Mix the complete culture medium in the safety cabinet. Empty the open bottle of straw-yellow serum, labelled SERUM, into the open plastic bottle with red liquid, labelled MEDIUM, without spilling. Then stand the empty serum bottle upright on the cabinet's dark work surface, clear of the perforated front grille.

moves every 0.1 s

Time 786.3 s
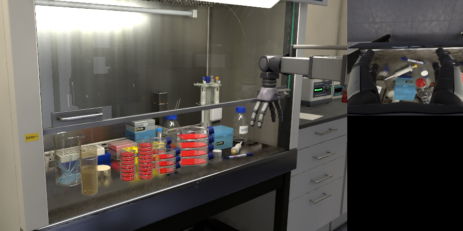C511 R598581628500600500423500436126t518426647i518574647m482574647r482426647e608519605

hold
R500500496t500506500i500494500m500494500r500506500
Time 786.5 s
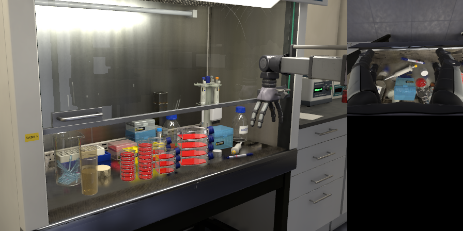C511 R598581628500600500423500436126t518426647i518573647m482573647r482427647e608519605

R499500490t500512500i500489500m500489500r500511500
R498500479500499501500t500511500i500489500m500489500r500511500
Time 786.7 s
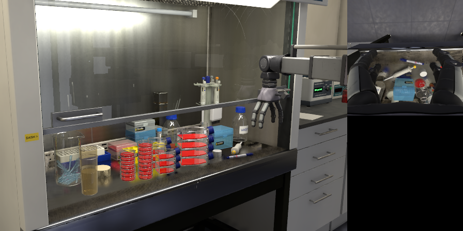C511 R598581625500600500423500436114t518435647i518565647m482565647r482435647e608519603

R496500467499499502500t500509499i500490499m500490499r500510499
R490500452498501504500t500506500i500491500m500491500r500509500
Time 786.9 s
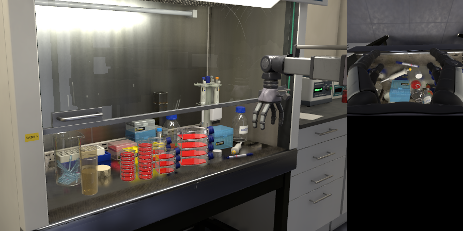C511 R597581617498600499423498436102t518441647i518559647m482559647r482441647e608519597

R482499441498503506500t500505500i500496500m500496500r500504500
R474499435496505508500t500499500i500498500m500498500r500502500
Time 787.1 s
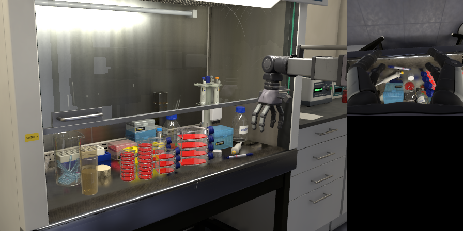C511 R592581603493600498422493438097t518443647i518556647m482556647r482444647e608519585

R470497437494508510500t500504501i500485500m500485500r500515500
R465496441493510512500t500499500i500498500m500498500r500502500
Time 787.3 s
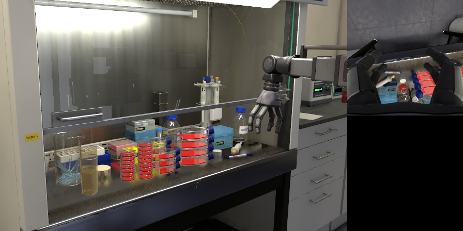C511 R586580593487599495420487442094t518443647i518552647m482552647r482448647e607519574

R460494444491511513500t500502500i500498500m500498500r500502500
R455491446489512514500t500502500i500506500m500506500r500494500
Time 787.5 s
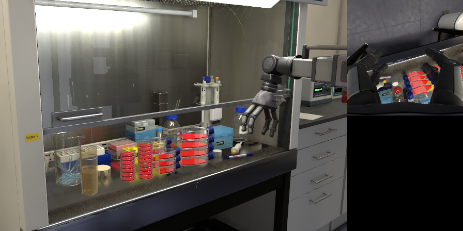C511 R575578577475596489416473452091t518444647i518551647m482551647r482449647e605519565

R452488451488514515500t500502500
R451485455486515515500
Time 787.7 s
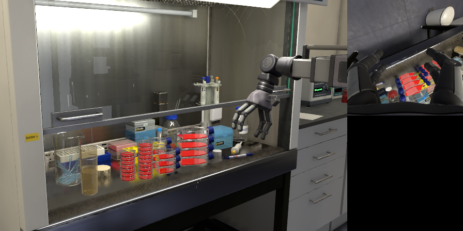C511 R564576567463592484416460464092t518446647i518553647m482553647r482447647e602519558

R449482455484515514500
R449480459483515514500
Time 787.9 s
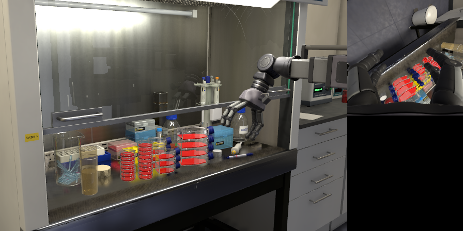C511 R553572557452585479417448479092t518446647i518554647m482554647r482446647e599519552

R447476460480515514500
R447473462478515513500
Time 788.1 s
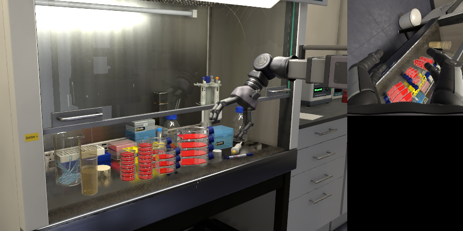C511 R541566548442577473421439496092t518446647i518554647m482554647r482446647e595519547

R448471464478515513500
R449468465476516512500
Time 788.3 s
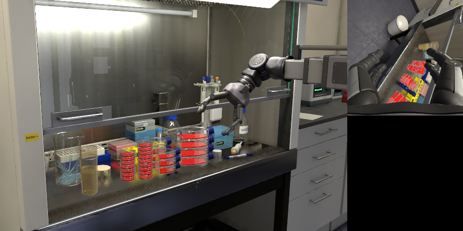C511 R530560540432566468428433516092t518446647i518554647m482554647r482446647e590519543

R452467468475515511500
R454466471475514510500
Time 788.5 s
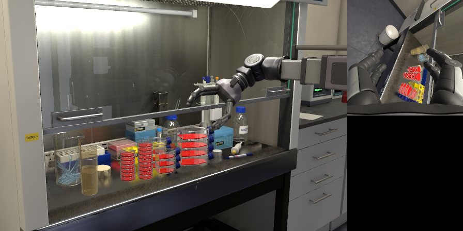C511 R519553533424554465436433536092t518446647i518554647m482554647r482446647e586519539

R456465472474514510500
R458465475474513509500
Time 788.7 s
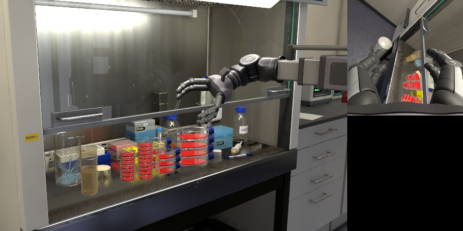C511 R510545527417542464445437555092t518446647i518554647m482554647r482446647e581519534

R460466477474512509500
R460466479474513508500
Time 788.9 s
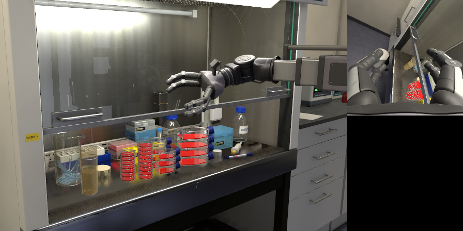C511 R501538522411530465454447571092t518446647i518554647m482554647r482446647e577519530

R461467480473513508500
R464470483474513507500
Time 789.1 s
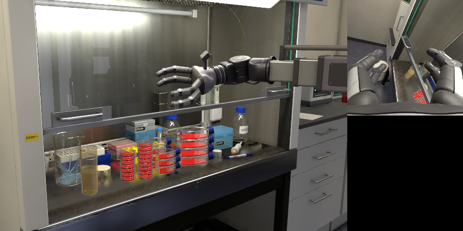C511 R492531518407519469464460584092t518446647i518554647m482554647r482446647e572519525

R464472484474514506500
R465476486476516506500
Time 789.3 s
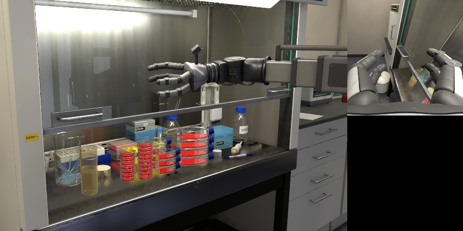C511 R486526516404512474472472592092t518446647i518554647m482554647r482446647e567519519

R464479486477518506500
R469485489481518505500
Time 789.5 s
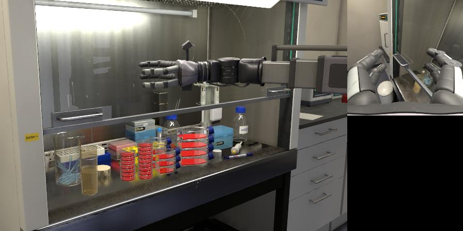C511 R477521513401503489489491599092t518446647i518554647m482554647r482446647e562519511

R477491493487518503500
R486496496494514502500
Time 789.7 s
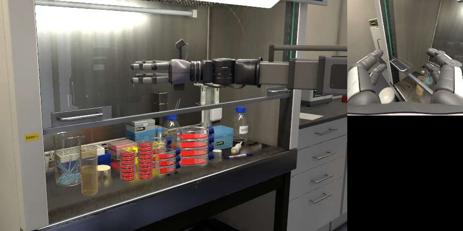C511 R472520512400501502502499600092t518446647i518554647m482554647r482446647e558519503

R493498497498509501500
R497499499500505500500
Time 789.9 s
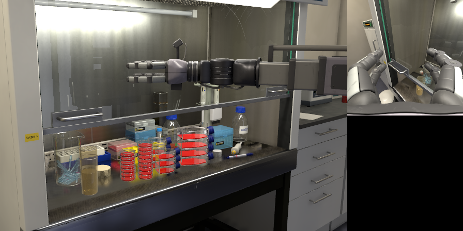C511 R471519511400500507507500600092t518446647i518554647m482554647r482446647e556519499

R499500500500502500500
hold
